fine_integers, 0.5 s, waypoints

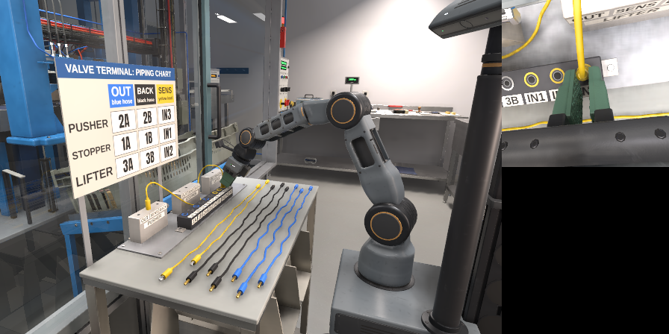R 600 -118 67, 51 2 -86, 3 -100 0, 11. Base. Camera 139 861 408, 34 -90 -26, -93 -36 1
59985,-11788,6663,-30209,-387,-8279,1150,0,0,0

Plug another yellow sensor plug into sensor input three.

59989,-11789,6739,-30221,-395,-8221,2681,0,0,0
